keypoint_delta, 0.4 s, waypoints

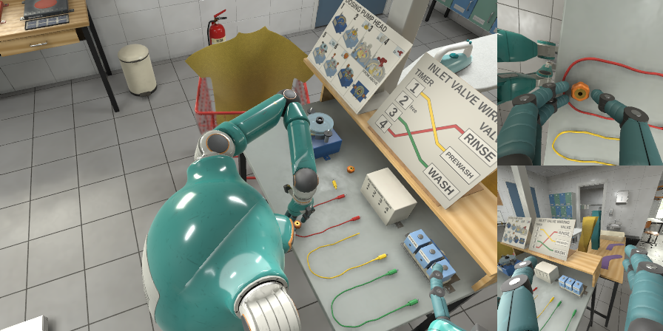R 404 623 220, 66 7 74, 75 -4 -66, 126, tips 0 -75 146, 12 74 147, -12 74 147. L 157 1022 614, 0 100 0, 86 0 51, 32, tips 0 25 146, 12 -24 146, -12 -24 147. Base. Camera 1050, -1 76 65, 100 1 0

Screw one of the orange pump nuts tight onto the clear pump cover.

R500500500499499499499500500 L500502502489500494511500506t500496500i500508500m500506500 B500500500
